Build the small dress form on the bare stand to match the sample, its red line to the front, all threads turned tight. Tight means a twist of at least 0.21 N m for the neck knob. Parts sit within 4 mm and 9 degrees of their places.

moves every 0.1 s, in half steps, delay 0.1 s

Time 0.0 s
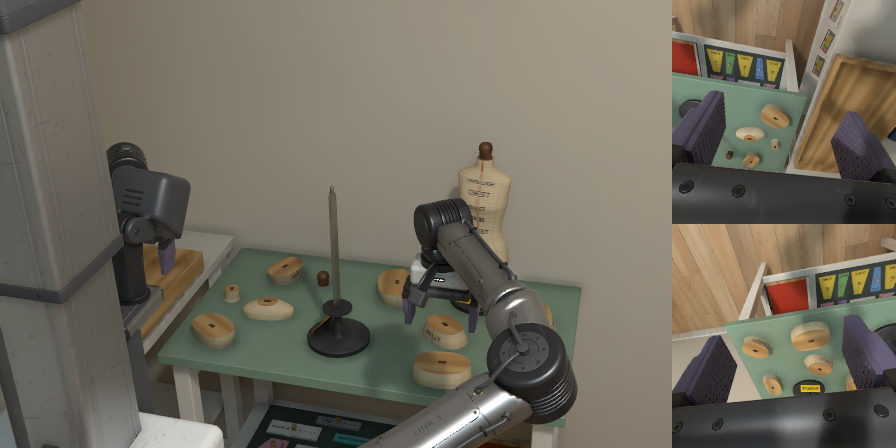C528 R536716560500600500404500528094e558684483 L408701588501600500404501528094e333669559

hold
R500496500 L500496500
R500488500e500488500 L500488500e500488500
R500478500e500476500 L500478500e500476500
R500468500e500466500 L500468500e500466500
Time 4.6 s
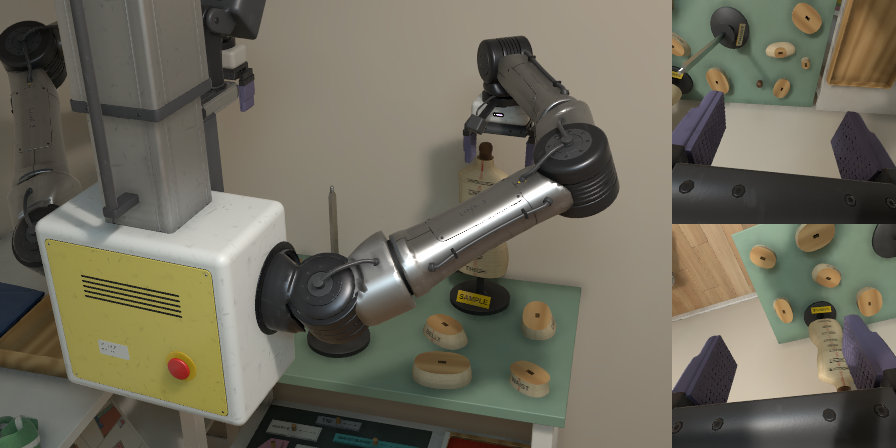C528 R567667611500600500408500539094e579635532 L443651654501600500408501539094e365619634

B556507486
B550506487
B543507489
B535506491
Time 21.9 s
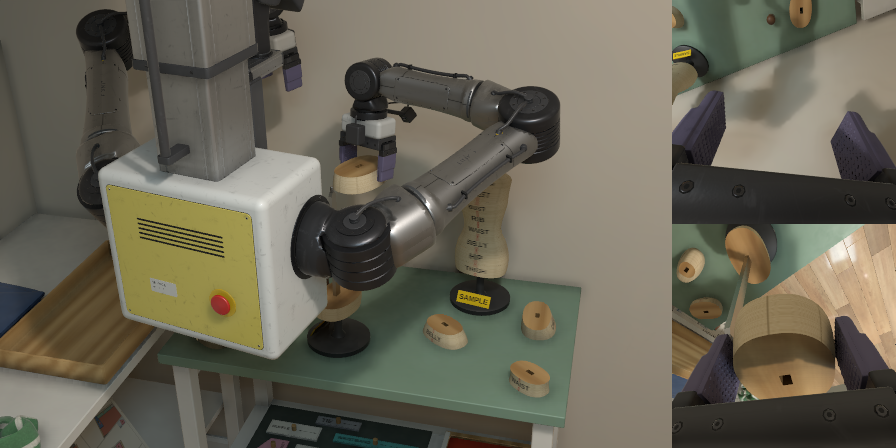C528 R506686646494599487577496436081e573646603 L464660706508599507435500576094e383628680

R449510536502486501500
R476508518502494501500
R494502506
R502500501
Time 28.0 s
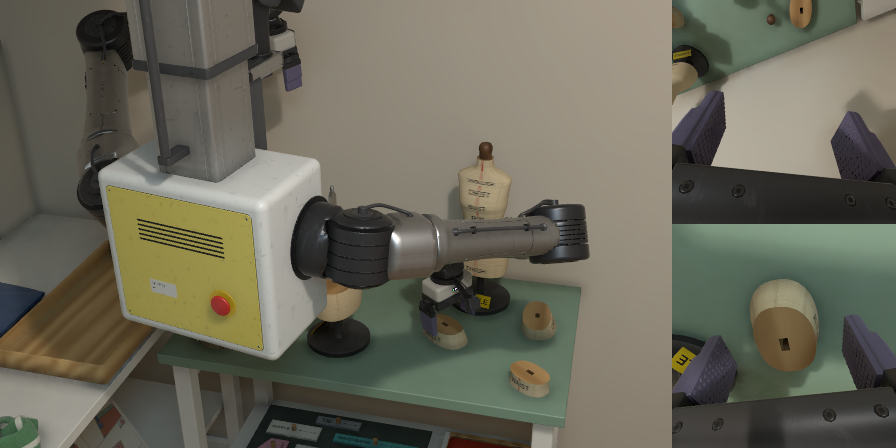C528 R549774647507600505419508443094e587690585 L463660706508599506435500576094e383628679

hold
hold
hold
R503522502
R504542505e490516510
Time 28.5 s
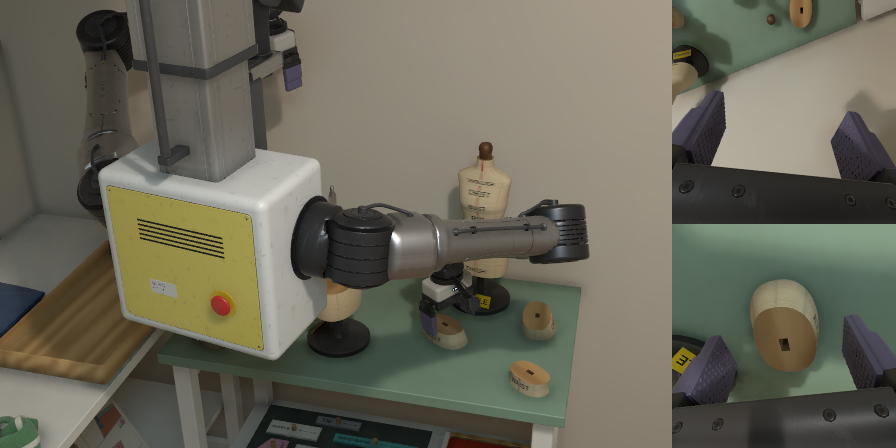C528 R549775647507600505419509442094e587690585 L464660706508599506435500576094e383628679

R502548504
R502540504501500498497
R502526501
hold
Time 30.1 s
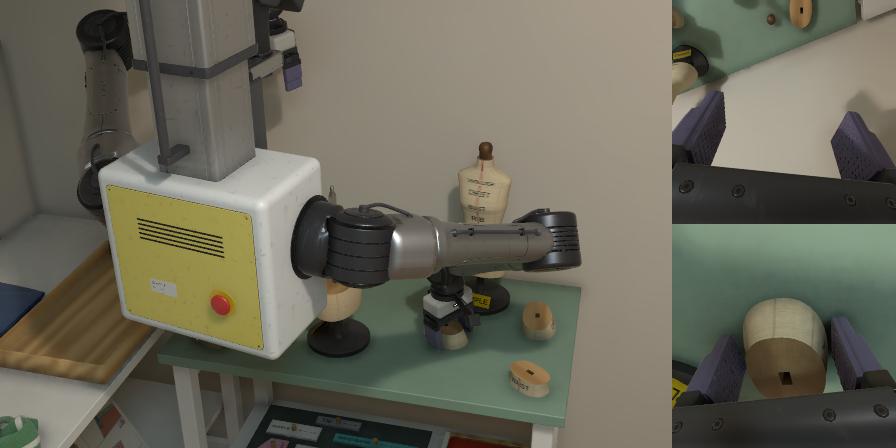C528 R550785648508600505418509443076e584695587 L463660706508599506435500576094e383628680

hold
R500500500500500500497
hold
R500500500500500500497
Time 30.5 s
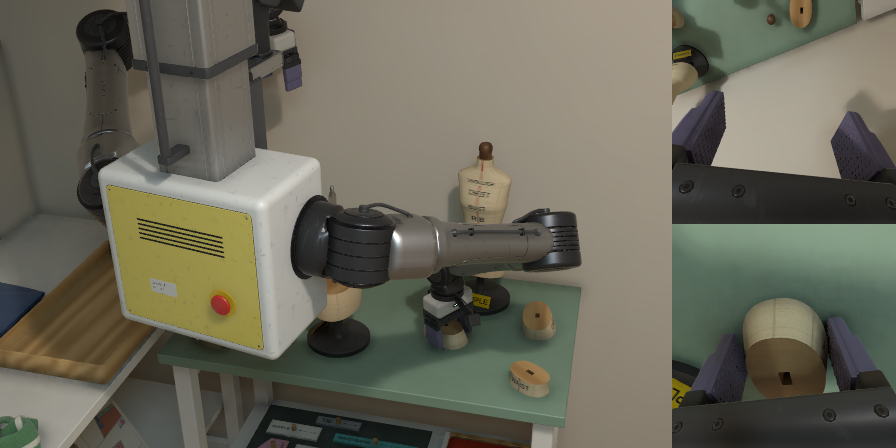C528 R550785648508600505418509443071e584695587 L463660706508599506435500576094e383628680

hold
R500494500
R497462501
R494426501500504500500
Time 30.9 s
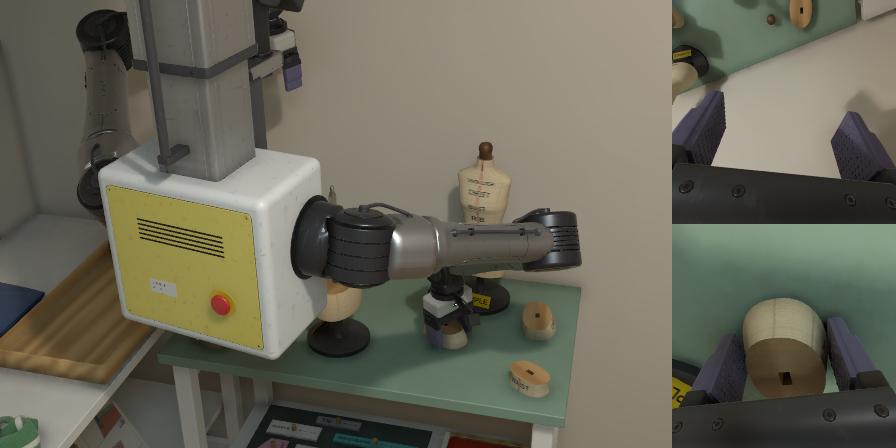C528 R550783647508600505418509443070e584695587 L463660706508599506435500576094e383628680

R483402500502514501500e514452493
R468390500500524500500e511448498
R457384500499532502500e504448508
R450382500499536502500e500446514
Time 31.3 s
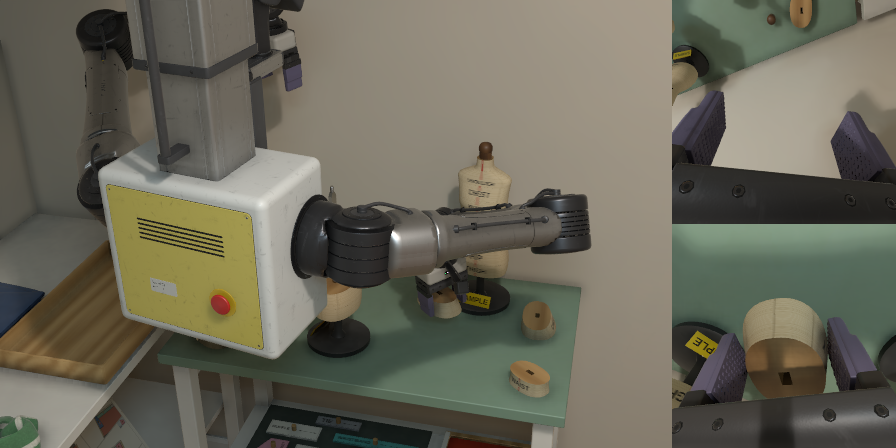C528 R545761647508600504412509454070e587685586 L464660706508599506435500576094e383628680

R448382499500538500500e494448520
R447380500500540500500e490444525 Le502502501
R447382500499540502500e486442527 Le502508501
R448382499497538501500e484442528
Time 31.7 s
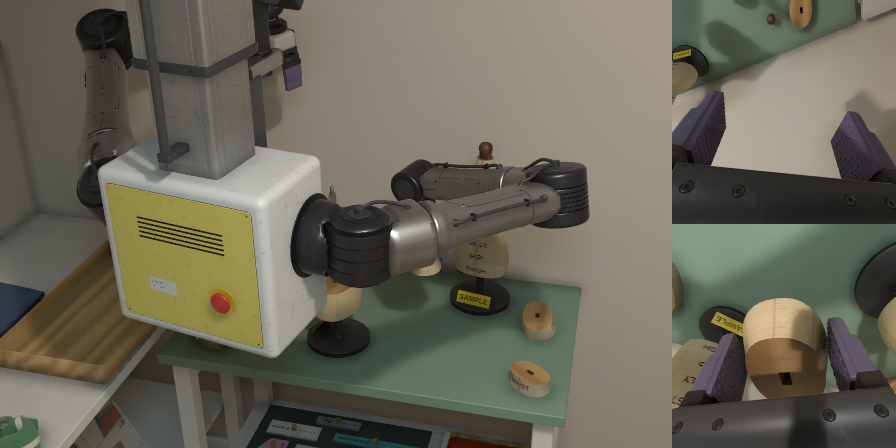C528 R534736647509600502402509481070e587673589 L463660706508599507435500576094e383627680

R447378500500538500500e477434530
R447380500500538500500
R448382499499538502500
R445382499499538502500
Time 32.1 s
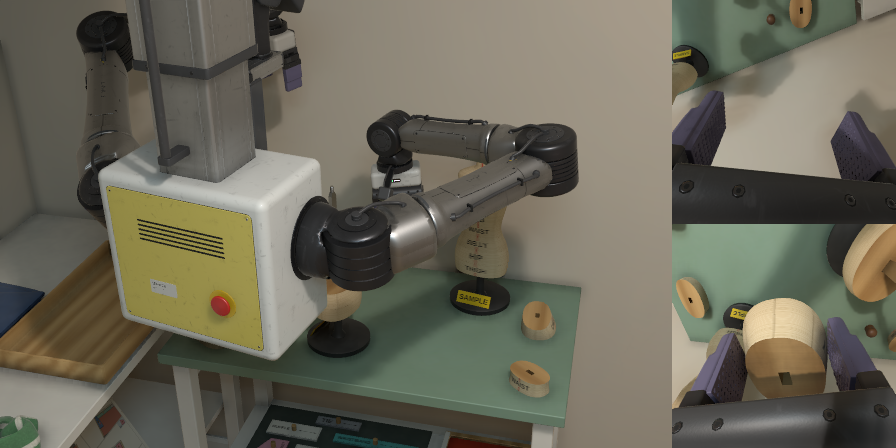C528 R523710647509600500401509509070e583660595 L463660706508599506435500576094e383629680

R434390501500540500500
R421406499500540500500e446430541
R402440499499538502500e434442552
R392474499499534502500e426458559
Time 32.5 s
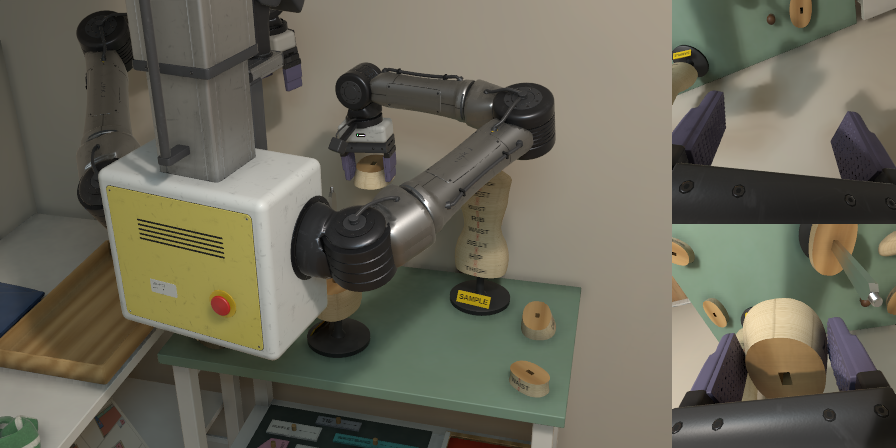C528 R507688647508600497408509538070e574645602 L464660706508599507435500576094e383628680

R403498500500526500500e434478554
R431508499500516500500
R465508498500508500500
R488502499
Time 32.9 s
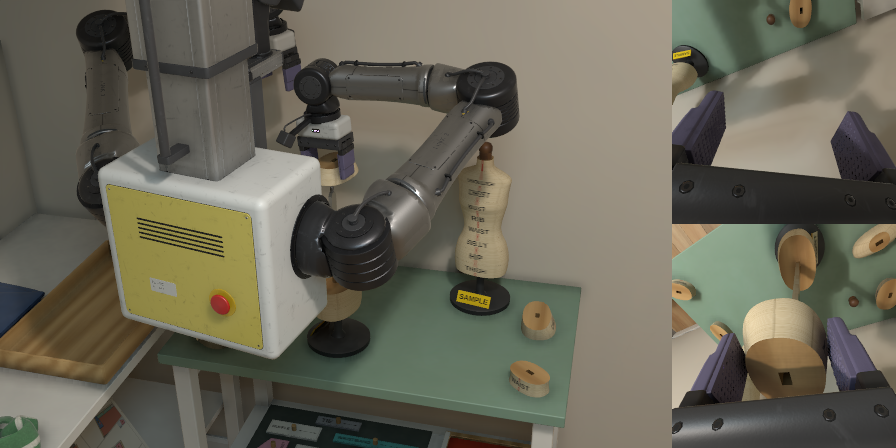C528 R489687647508600495416509553070e560639613 L463660706508599507435500576094e383628680

hold
hold
R502514501
R502526501
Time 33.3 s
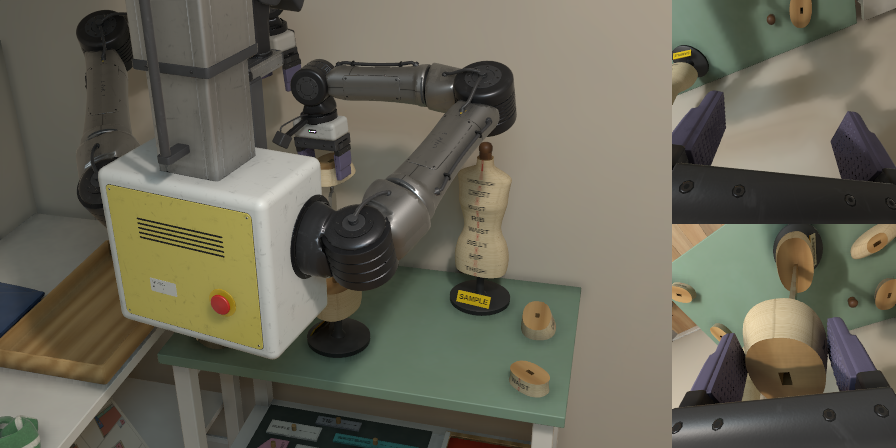C528 R489687647508600495416509554070e559639614 L463660706508599506435500576094e383628680

R500526500
R500520500
R500518500
R500516500
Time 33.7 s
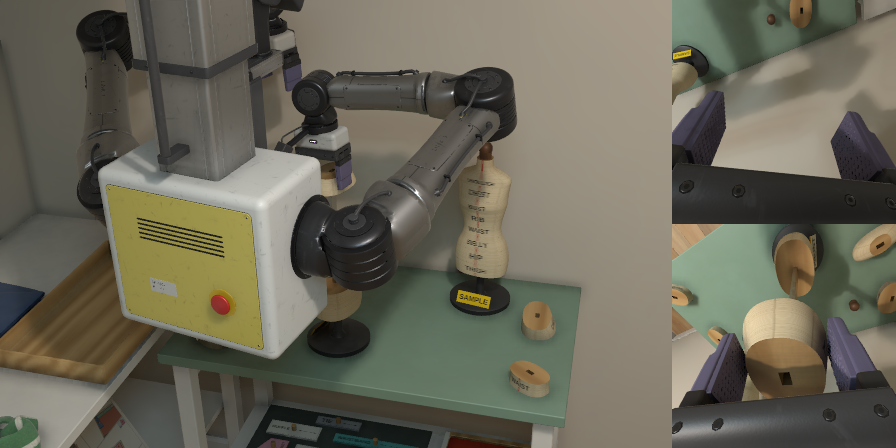C528 R489693647508600495416509554070e559642615 L463660706508599506435500576094e383628680

R500510500
hold
hold
hold
R500512500
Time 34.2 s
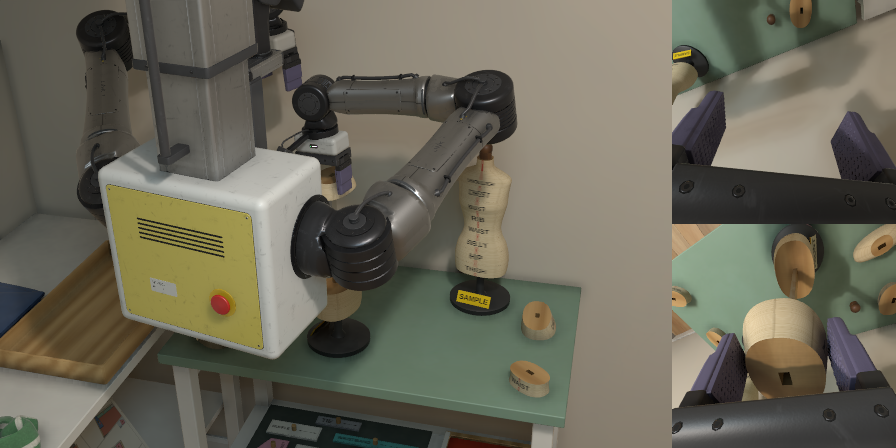C528 R489695647508600495416509553070e560644616 L463660706508599506435500576094e383628680

R500524500
R500532500
R500534500501500498500
R502536501507498493500
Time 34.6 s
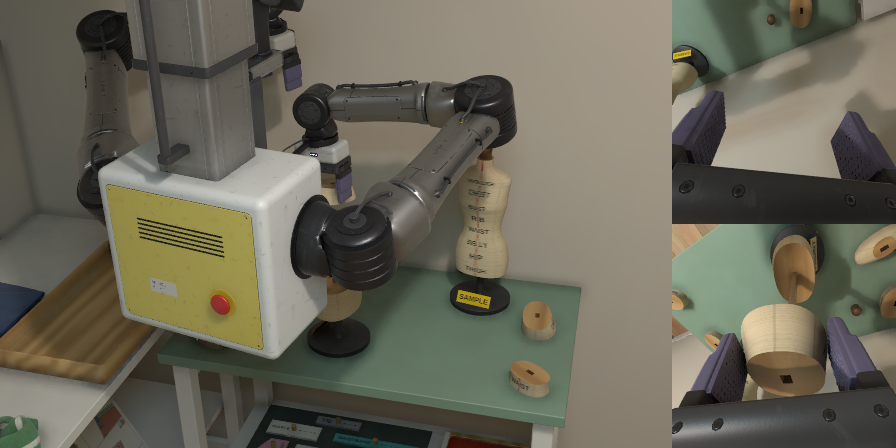C528 R488700647508600495416509553070e560646616 L463660706508599506435500576094e383628680

R503536502518498488500
R503538502537496477500
R503540502551494467500
R503544502555494465500e446474526
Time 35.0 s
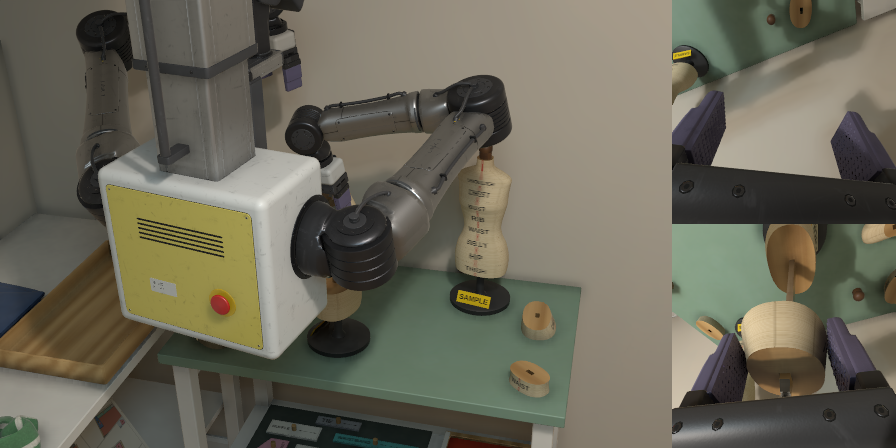C528 R489708647521597515416510553070e557646618 L463660706508599506435500576094e383628680

R503548502550494469500
R503566502532496481500
R502586501512500493500
R502596501e482566526
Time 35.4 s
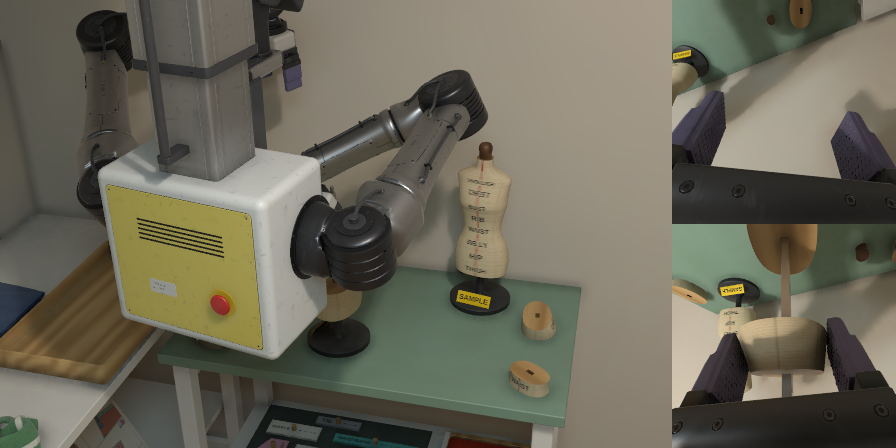C528 R489721647536583543416509553069e546646625 L463660706508599506435500576094e383628680

R502594501498500499497e485564522
R502586501e489562517
R503574499500500500500e489552512
R503558499
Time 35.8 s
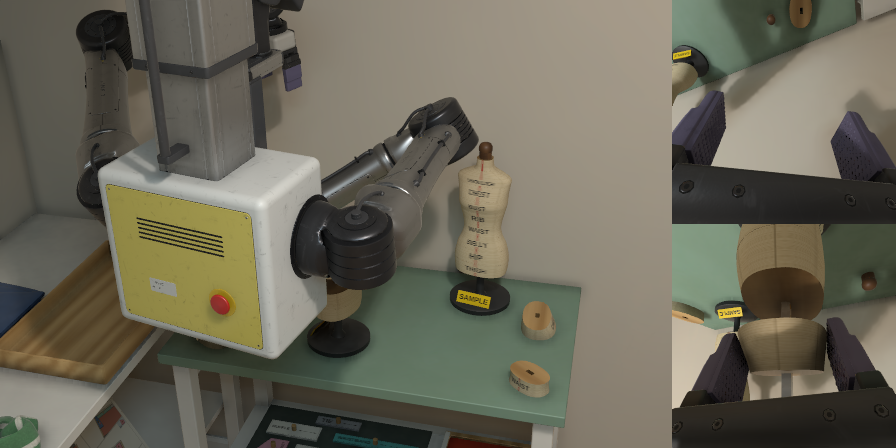C528 R489741647536583543416509553069e543660630 L463660706508599506435500576094e383628680

R503542499500500500521
R503522499
hold
hold
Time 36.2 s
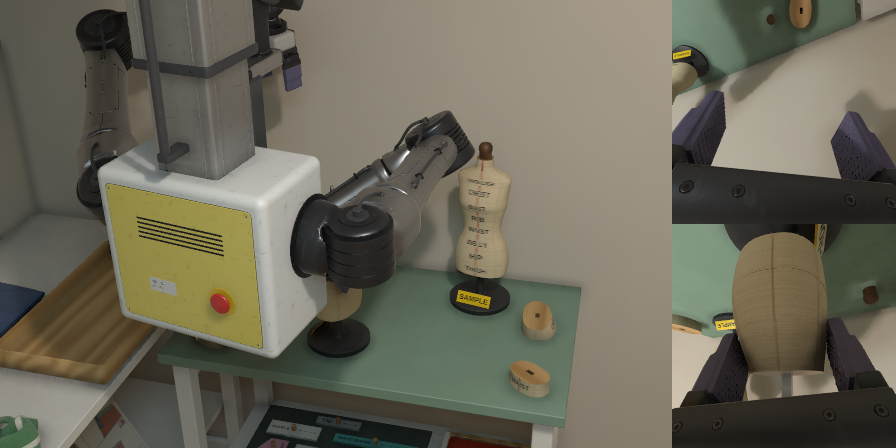C528 R489748647536582544416509553069e542667631 L463660706508599507435500576094e383628680

hold
hold
hold
hold
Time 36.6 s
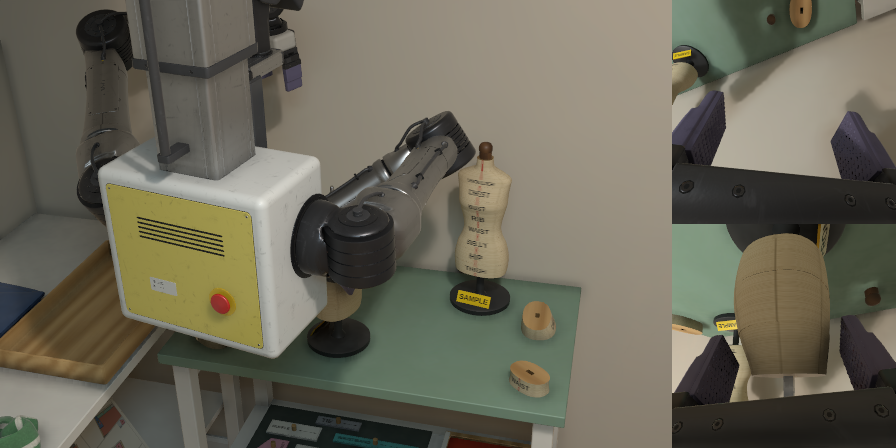C528 R489748647536583543416509553090e542667631 L463660706508599506435500576094e383628680

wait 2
R487476479
R476452457497498501494
R481444439492490504500e501462496
R499448437483478510500
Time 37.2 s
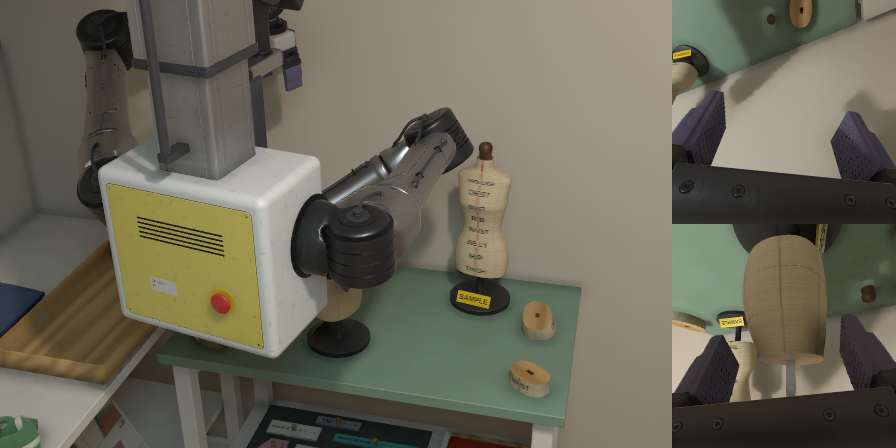C528 R486743642536583543415509553090e541665631 L463660706508599506435500576094e383628680

R533452462468462515500
R559456492454450517494e622422413
R579466501456444516500e622428394
R593480495461444512500e607454392
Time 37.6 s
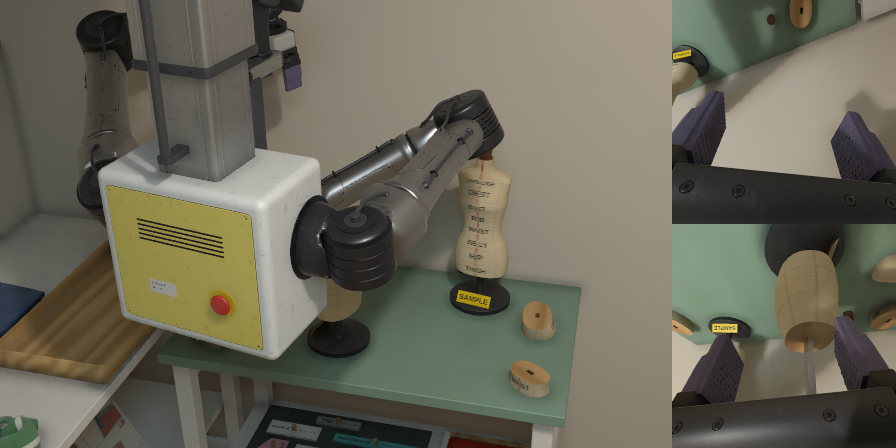C528 R492733634517594530404509527081e557652620 L464660706508599507435500576094e383628680

R604494486464448507500
R613508480472454503500
R616522472480458501500
R615534466488464499500e577544393
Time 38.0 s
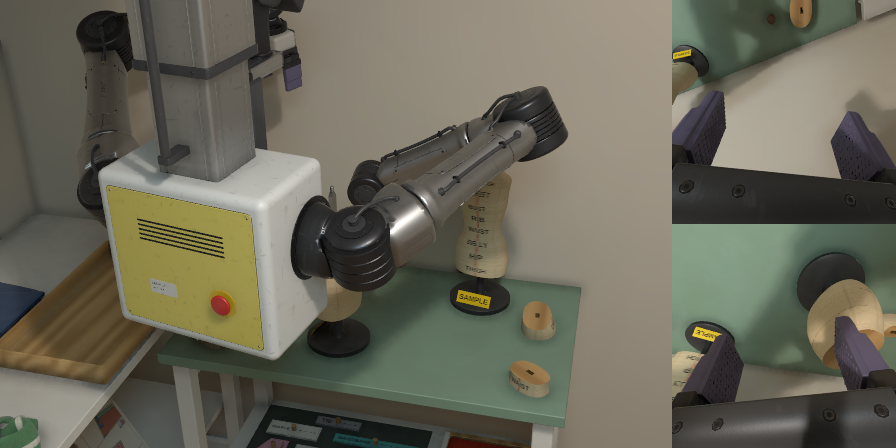C528 R514731631504600508401505486081e578646597 L464660706508599507435500576094e383628680

R611542461496472499500e575570382
R609550460499478502500e564580374
R606552461503480502500e547578370
R605554460505482503500e533562373
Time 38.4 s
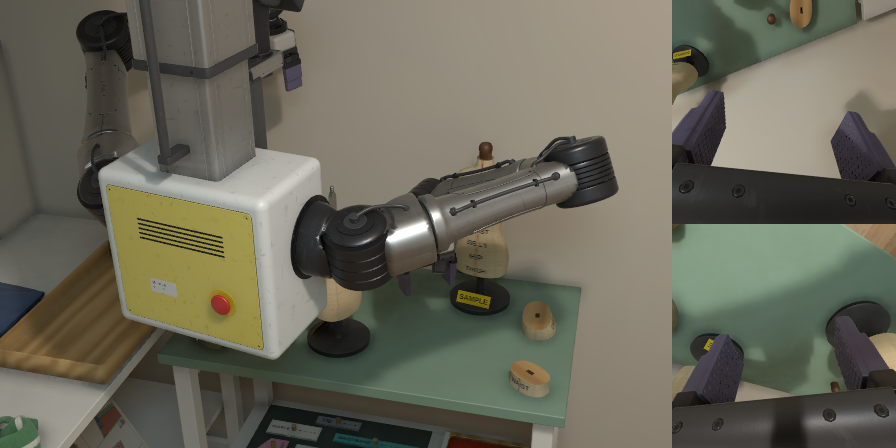C528 R538739623501600504407502464081e593659572 L464660706508599506435500576094e383628680

R603554459505482503500e519552383
R602556460506482502500e510542393
R603556459506484502500e500532403
R601554457505484503500e496522420
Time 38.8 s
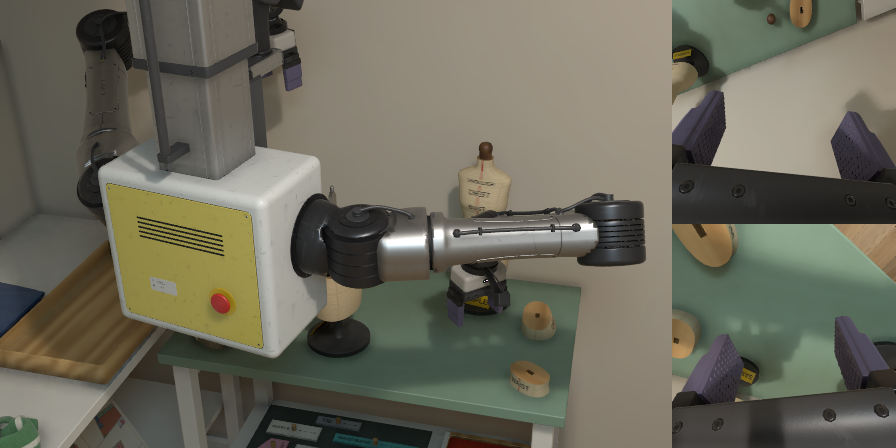C528 R561751614497600508412501452081e598671546 L464660706508599507435500576094e383628680

R599558461504484505500e494522438
R590568467505484503500e494528459
R568568474503488502500e497520486
R541564486502494501500
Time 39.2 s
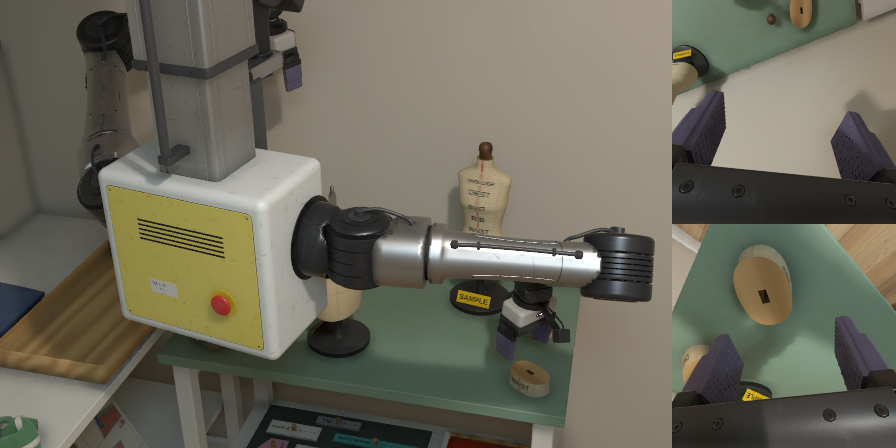C528 R582765605493599510419500442081e597677532 L464660706508599506435500576094e383628680

R518548498502496501500
R503522502
hold
hold
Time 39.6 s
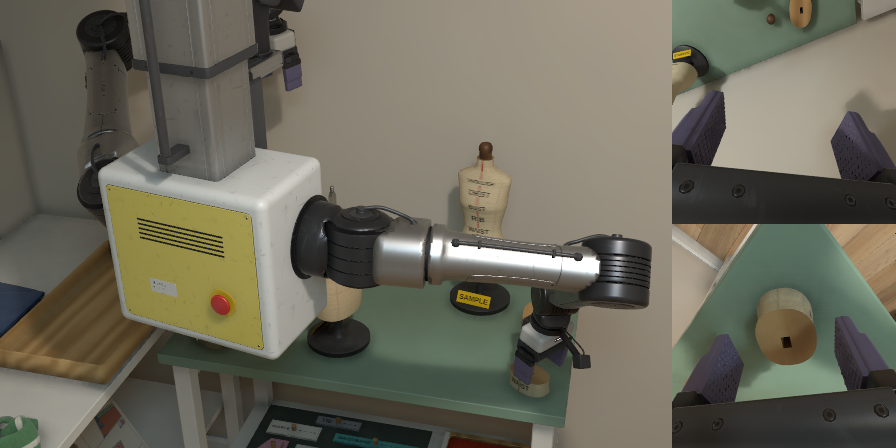C528 R588775604491599511421500439081e597679534 L463660706508599507435500576094e383628680

R500500500
R499508502
R498522503500502500500
R496532502
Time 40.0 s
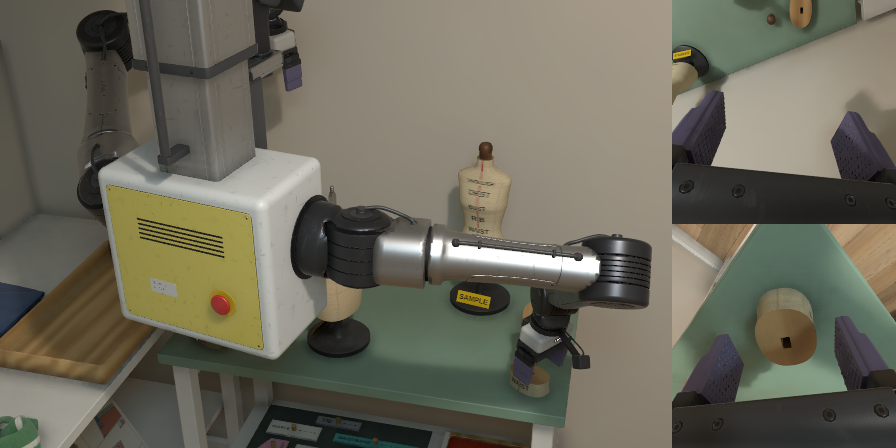C528 R588775604491599511421500439081e597679534 L464660706508599506435500576094e383628680

R496532502
R496524502500500500494
R499512502
hold
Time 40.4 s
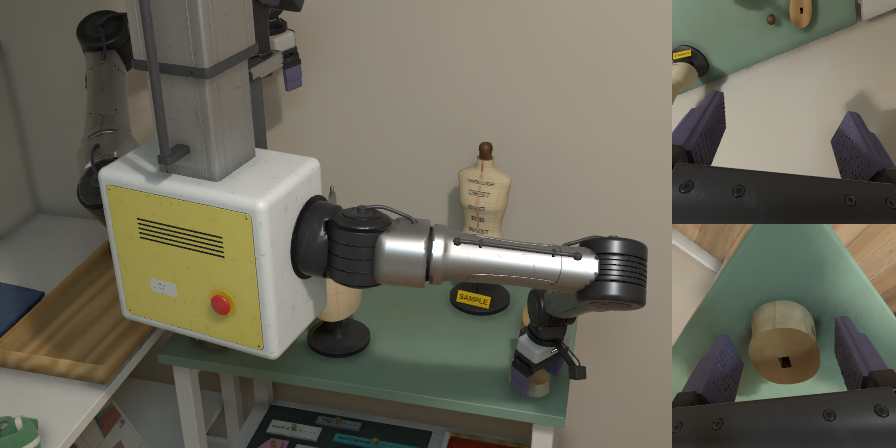C528 R587782604491599511420500440081e597682538 L463660706508599506435500576094e383628680

hold
hold
hold
hold
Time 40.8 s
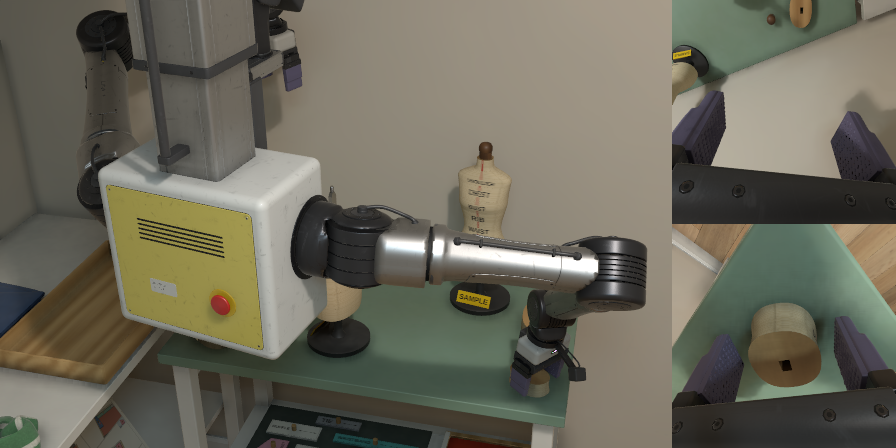C528 R587782604491599511420500440076e597682538 L463660706508599506435500576094e383628680

R500500500500500500494
hold
R500500500500500500494
hold
